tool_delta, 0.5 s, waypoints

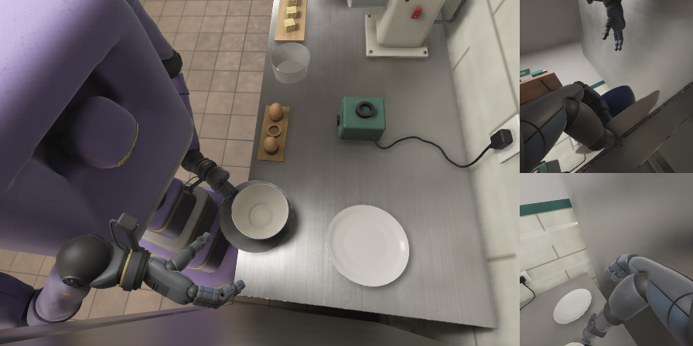R -117 497 50, 68 59 43, 57 -5 -82, 83, tips 17 -11 104, 26 92 107, 7 92 107. L -135 752 243, 71 41 -57, -33 91 25, 0, tips 16 -12 107, 26 -24 81, 7 -24 81. Camera 1681, -9 92 39, 100 10 0

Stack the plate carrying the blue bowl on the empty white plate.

R500500500 L500486491522500500500t507469494i500504492m500505490
